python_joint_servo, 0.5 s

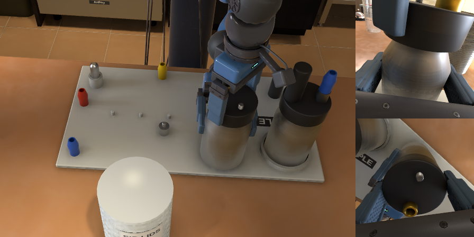R joints -29 65 33 0 -98 155, 664 101 173, 0 0 -100, 80 -60 0, 90. L joints -19 4 87 -75 -24 -105, 663 102 100, 99 6 -8, 6 -100 0, 90. Torso joints 775. Camera 1193 20 736, -65 -2 -76, -9 99 5
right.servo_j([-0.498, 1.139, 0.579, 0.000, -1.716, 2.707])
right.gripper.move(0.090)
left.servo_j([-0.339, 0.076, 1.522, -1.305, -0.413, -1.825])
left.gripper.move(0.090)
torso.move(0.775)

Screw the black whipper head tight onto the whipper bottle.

right.servo_j([-0.497, 1.149, 0.558, 0.000, -1.706, 2.934])
right.gripper.move(0.094)
left.servo_j([-0.340, 0.076, 1.516, -1.298, -0.415, -1.828])
left.gripper.move(0.081)
